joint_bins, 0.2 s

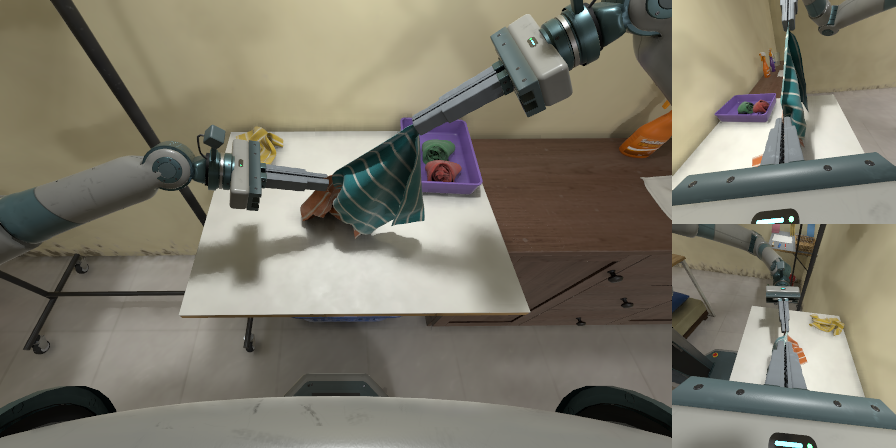R joints 64 53 -41 122 111 -75 -22, 504 -132 1160, 3 77 -64, 100 -4 0, 2. L joints 52 53 -67 123 98 -29 -33, 516 29 1011, 16 -93 -34, -99 -17 0, 3. Torso joints 734. Base. Head 0 56. Camera 126 0 1447, 56 0 -83, 0 -100 0

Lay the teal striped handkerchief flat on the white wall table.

130 125 127 129 126 128 131 0 129 125 126 129 121 129 135 8 128 128 128 128 128 128
